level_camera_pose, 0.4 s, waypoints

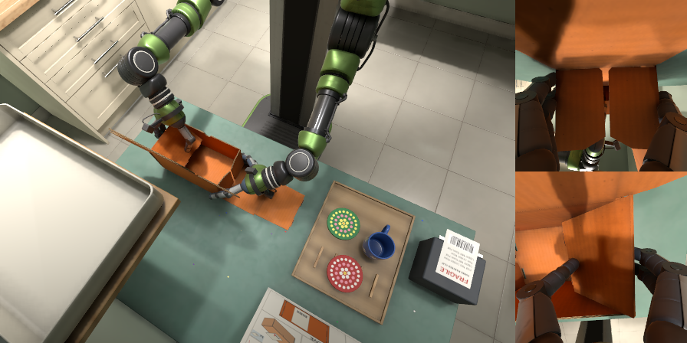R -279 675 395, -14 96 -23, -87 -1 49, 65, tips 0 -41 143, 12 42 144, -12 42 144. L -117 719 310, -72 56 40, -55 -11 -83, 126, tips 0 88 138, 12 -65 146, -12 -63 149. Base. Camera 753, -5 91 40, 100 5 0
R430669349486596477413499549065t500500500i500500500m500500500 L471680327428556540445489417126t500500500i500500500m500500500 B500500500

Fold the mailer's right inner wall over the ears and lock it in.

R429671348486596477413499549044t500506499i500494499m500493499 L471681328428557540445489417120t500467512i500547498m500525503
